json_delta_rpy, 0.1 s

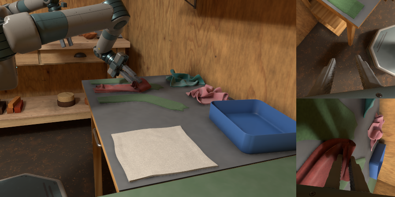R 649 -87 833, 42 -74 -53, 26 -45 85, 17. L 421 336 970, 19 -29 -94, -82 -57 0, 48. Base. Camera 76 -1135 1203, 48 80 -35, 86 -51 3

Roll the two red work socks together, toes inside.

{"right": {"position": {"x": -1.9, "y": 3.9, "z": 1.6}, "rotation": {"roll": 0.3, "pitch": 0.3, "yaw": 0.0}, "grip": 0.15}}
